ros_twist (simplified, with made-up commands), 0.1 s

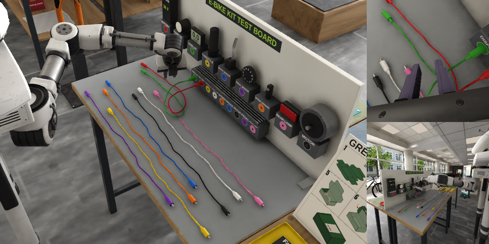R 812 206 94, 18 45 -88, 93 -37 0, 25. Base. Camera 141 -952 1036, 40 63 -67, 84 -54 0

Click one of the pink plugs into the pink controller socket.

twist: {linear: {x: -0.081, y: 0.017, z: -0.054}, angular: {x: 0.02, y: -0.04, z: 0.71}}
gripper: {position: 0.025}
cmd_vel: {linear: {x: 0.000, y: 0.000}, angular: {z: 0.00}}
